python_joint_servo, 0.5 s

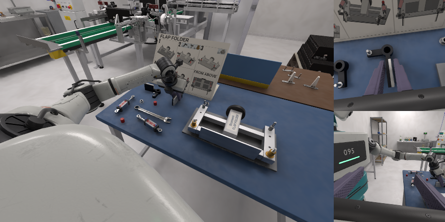R joints 44 34 -18 104 -47 89 -40, 349 -67 316, -40 91 -11, 91 39 -14, 128. L joints 41 59 -36 90 -131 75 38, 585 471 27, 47 16 -87, 33 -94 0, 22. Torso joints 356. Base. Camera 127 61 481, 50 54 -67, 73 -68 0
right.servo_j([0.772, 0.589, -0.322, 1.812, -0.815, 1.552, -0.699])
right.gripper.move(0.128)
left.servo_j([0.713, 1.031, -0.621, 1.568, -2.291, 1.304, 0.657])
left.gripper.move(0.022)
torso.move(0.356)
base.move(0.000, 0.000, 0.000)

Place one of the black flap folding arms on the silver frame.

right.servo_j([0.771, 0.590, -0.321, 1.813, -0.815, 1.552, -0.699])
left.servo_j([0.734, 1.039, -0.614, 1.588, -2.278, 1.337, 0.659])
left.gripper.move(0.000)
